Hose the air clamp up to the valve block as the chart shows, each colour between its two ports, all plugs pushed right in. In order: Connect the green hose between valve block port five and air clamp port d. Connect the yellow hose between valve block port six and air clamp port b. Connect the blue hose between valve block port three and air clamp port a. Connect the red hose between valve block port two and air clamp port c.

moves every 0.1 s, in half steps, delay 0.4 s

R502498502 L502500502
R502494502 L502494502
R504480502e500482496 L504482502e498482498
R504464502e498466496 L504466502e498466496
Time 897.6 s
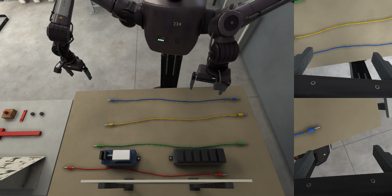C560 R394675389500600500404500527110e407582459 L555645340500600500404500527110e618564382

R502452502e500456496 L504454502e498456498
R502448504e502456496 L504450502e496456500
R504450502e502456496 L502452502e496456500
R504456502e500458496 L502456502e496458498
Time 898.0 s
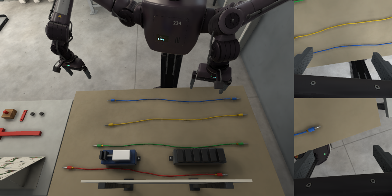C560 R394672389500600500404500527110e407580459 L555643340500600500404500527110e618563382

R502462502e498460494 L502460502e496460496
R502460502e498460496 L502460502e498460498
R502462502e498462496 L502464502e498460496
R502470504e496464494 L504474502e498464492
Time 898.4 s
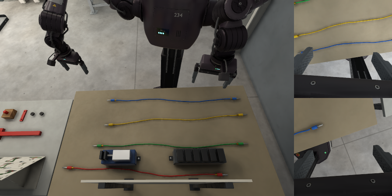C560 R394660389500600500404500527110e408568459 L555631340500600500404500527110e618551383

L504488502
hold
hold
hold
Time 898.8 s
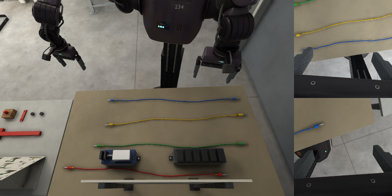C560 R394653389500600500404500526110e408562459 L555624340500600500404500527110e618544382

R504496502
B500499501
B501494510
B504485527
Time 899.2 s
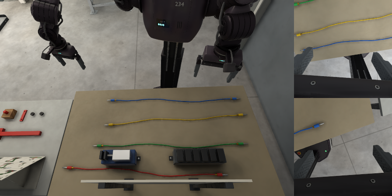C560 R394652389500600500404500527110e407560459 L555623340500600500404500527110e618542382

B507475545
B508468556
B509465559
B509468555
B507474546
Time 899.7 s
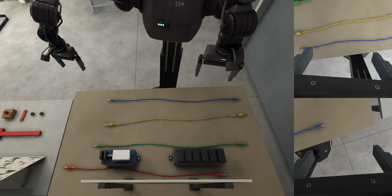C560 R394651384500600500403500523110e404560455 L557623341500600500403500523110e617542385

B504483530
B501494512
hold
hold
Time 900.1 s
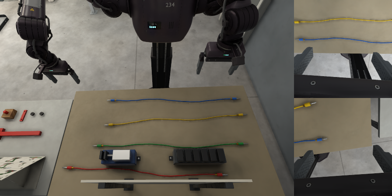C560 R391652361500600500400500506110e390560432 L558623346500600500400500506110e612542401

hold
hold
hold
hold
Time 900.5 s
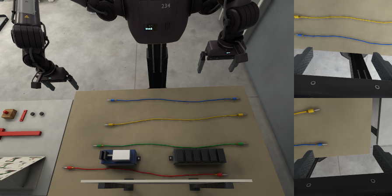C560 R392652354500600500400500500110e387559425 L560623348500600500400500500110e611542406

hold
hold
hold
E497500
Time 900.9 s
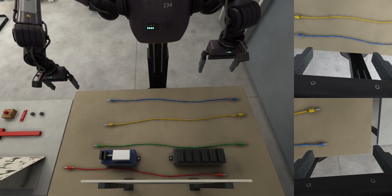C560 R392652354500600500400500500110e387560425 L560623348500600500400500500110e610542406

E481501
E458503
E443504
E447504
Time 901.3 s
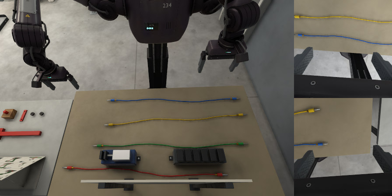C560 R392652354500600500400500500110e387560425 L560623349500600500400500500110e610542406

hold
hold
hold
hold
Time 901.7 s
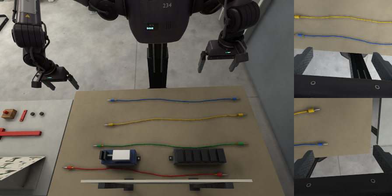C560 R392652354500600500400500500110e387560425 L560623348500600500400500500110e610542406

hold
hold
hold
R494522498498510502460 L524520496498494500460
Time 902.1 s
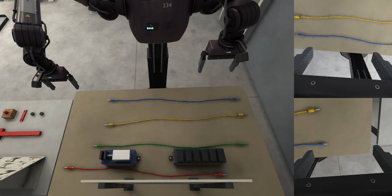C560 R392652354500600500400500500110e387560425 L560623349500600500400500500110e610542406

R486546492494520504460 L546544490494488500460
R482558486490526508460 L566562482484482500460
R482560482484530512460 L578572476476476500500
R482560482478532514460 L582576472466472500460
R484558480474532516460 L580574472460470502460
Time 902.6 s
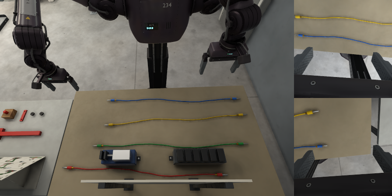C560 R391656353499600499400499506110e386561425 L563626348500600499400500497110e611543406

R486556478472534516465 L576570472456470504460
R490550476470532514500 L568564472458472504465
R496536478476522510500 L550548478468478504500
R498524484484516506500 L536532484478484504500e526602532
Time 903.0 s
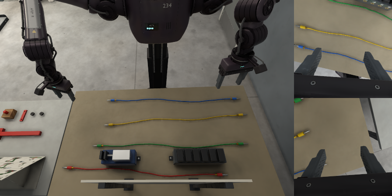C560 R386670348489599488404493529057e382569424 L579642341502598480402497479071e624555410

R498518486488512504500 L522526484484488504500e518622524
R498516488488512502500 L518524486484490504500e502658520
R500518488488512502500 L528526492486488504500
R506524480484516504500 L540538486486482508500
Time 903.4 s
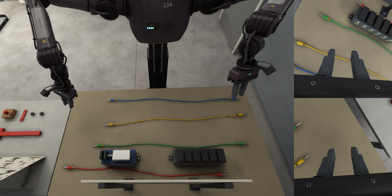C560 R384679343477594473413492549029e379578424 L592655336504589455408486463029e637580420

R508536468480522502500 L550560476484474514500
R510544458476528500500e504660516 L558574466484468518500
R520552444474532500500e524672504 L560586458488462522500
R532554432472534502500e544660486 L556592446488458520500
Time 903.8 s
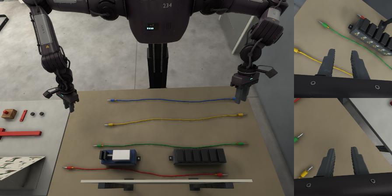C560 R384684339472590467418495558029e378585424 L597661332504584446412477457029e638612426

R540552422470532510500e548624472 L548592434482456512500
R540544426472530512500e548590460 L540586436482456504500e460562482
R534532442482534504500e552576454 L530574450500456500500e454564450
R528524458492538492500 L518558462518458500500e448560416
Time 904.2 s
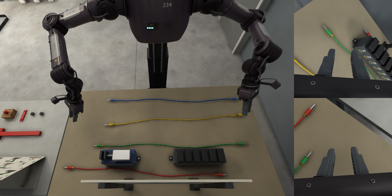C560 R388695328463583459433507574029e379615425 L609679324507580440431461440029e630632436

R524522468504536484500 L510542472528462502500e438556402
R522522476512534478500 L504534482532464504500
R522518480518532476500 L502528484534466504500
R522518484520528478500 L502528486536468502500
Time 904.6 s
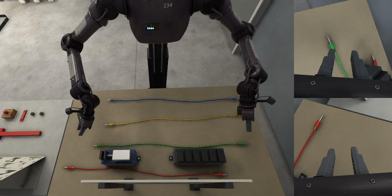C560 R395704314449575459455517587029e390639417 L618698311525578443455457421029e622645431

R524516484520524482500 L500526488534470500500
R522514482518520486500 L498524488528474500500
R522512480514514490500 L500524484520482498500
R518510484510508494500 L502522484514488498500
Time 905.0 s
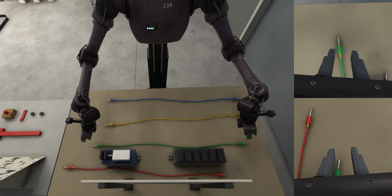C560 R400709308454587480482513597029e409654406 L619706306534590473480479404029e606656409

R510504492504504498500 L502510494
L500500502
hold
L500496504500500500500
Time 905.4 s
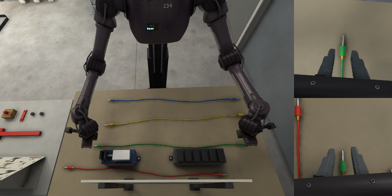C560 R405713303462592498496501600029e422655392 L619713302537593497497498400029e597653391

hold
hold
hold
hold
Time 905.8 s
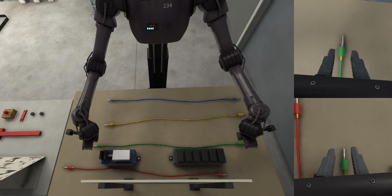C560 R406713303462593499497500600029e423654390 L619713302537593499498500400029e596651388

R500496506 L498496506
hold
R500498504500500498500
hold
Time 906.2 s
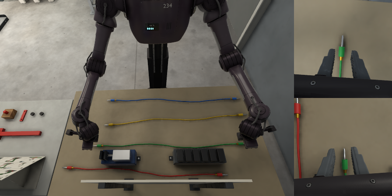C560 R406713302462593499497500600029e423654390 L619714302537593500498500400029e596651388

hold
L498520502500498500500
L498542502
L500550504500498500500
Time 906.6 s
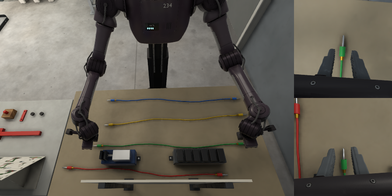C560 R406713303463593499497500600029e423654390 L619713302537593500498500400029e596651388

L502546504
L500540504
L500534502498500500500
L498526502
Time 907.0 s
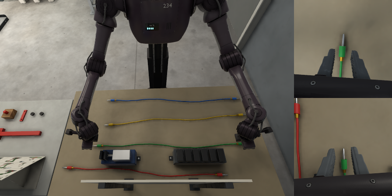C560 R406713303463593499497500600029e423654390 L619720302537593500500501400029e596651387

L498520504
L498510504
hold
hold
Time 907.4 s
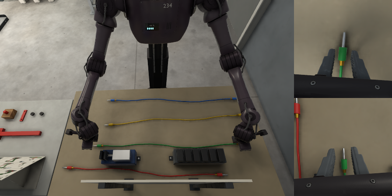C560 R406713303463593499497500600029e423654390 L619729302537593500500500400029e596650386

L500498504500500500471
hold
hold
hold
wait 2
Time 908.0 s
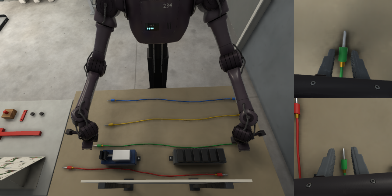C560 R406713303463593499497500600029e423654390 L619731302537593500500500400029e595650385

L496498502
L486496502
L472492504
L464494504
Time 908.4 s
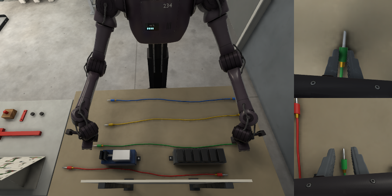C560 R406713303463593499497500600029e423654390 L619731302537593500500500400014e595650385

L460496504
L464496502
L472496502e490496488
L484498502
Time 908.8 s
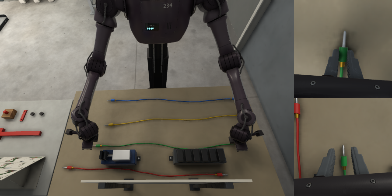C560 R406713303463593499497500600029e423654390 L615730302537593500500500400014e595651386

hold
R500498504 L498498504
hold
L500498504
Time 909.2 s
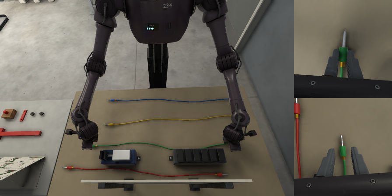C560 R406713303463593499497500600029e423654390 L608730302538593500500500400014e592652386

R500502502
R502520500500498500500
R504540498500496502500
R502550500
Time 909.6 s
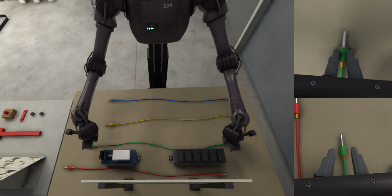C560 R406713303463593499497500600029e423654390 L608730302537593500500500400014e592652386

R502548502498498500500
R500540502
R500534502
R500526502
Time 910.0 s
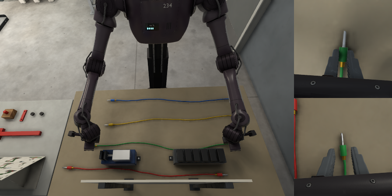C560 R406720302462593498495500600029e422654389 L608730302537593500500500400014e592652386

R502522504
hold
hold
R500498502
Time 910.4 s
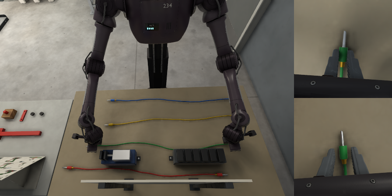C560 R406729302462593498494500600029e422652388 L608730302537593500500500400014e592652386

hold
hold
hold
hold
hold
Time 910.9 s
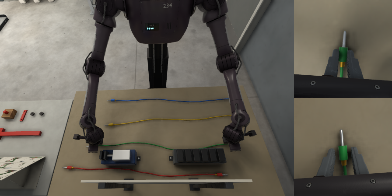C560 R406731302462593498494500600029e422652388 L608730302537593500500500400014e592652386

R502496504
hold
hold
hold
R500498504500500500471
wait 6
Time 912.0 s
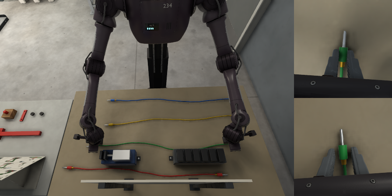C560 R406731302462593497494500600029e422652388 L608730302537593500500500400014e592652386

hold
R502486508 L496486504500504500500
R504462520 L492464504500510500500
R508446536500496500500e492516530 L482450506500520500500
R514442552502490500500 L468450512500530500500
